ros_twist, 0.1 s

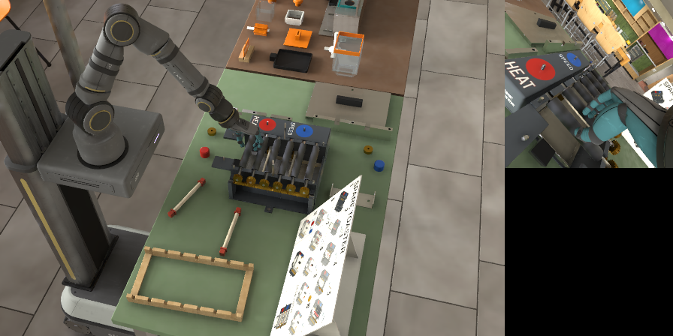R 456 163 122, 0 -1 -100, 100 8 0, 27, tips 12 20 104, 17 57 105, 3 61 106. Base. Camera 823 -992 1458, -19 61 -77, 96 26 -3

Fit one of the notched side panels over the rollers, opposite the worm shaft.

twist: {linear: {x: 0.065, y: 0.257, z: 0.007}, angular: {x: -0.07, y: 0.08, z: 1.36}}
gripper: {position: 0.026}
thumb: {thumb_x: 0.000, thumb_y: 0.000, thumb_z: 0.000}
index: {index_x: 0.000, index_y: 0.000, index_z: 0.000}
middle: {middle_x: 0.000, middle_y: 0.000, middle_z: 0.000}
cmd_vel: {linear: {x: 0.000, y: 0.000}, angular: {z: 0.00}}
